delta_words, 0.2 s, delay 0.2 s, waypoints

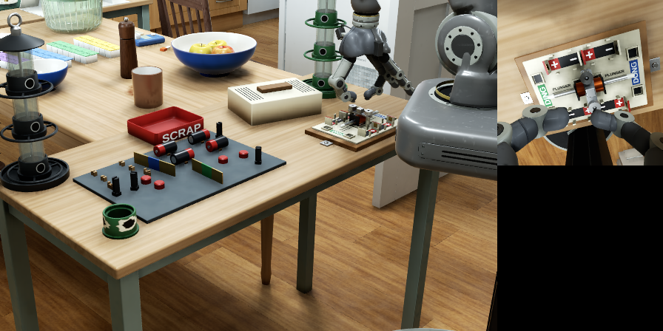R 266 554 1581, 0 100 1, 90 -1 44, 24, tips 0 -25 157, 30 124 158, 0 22 160, -30 124 158. Base. Camera 1403, 0 42 91, 100 -1 0

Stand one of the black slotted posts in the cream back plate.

R left 5 up 3 tipaway 0 open 1t500500500i500499501m500500500r500501499 B500500500
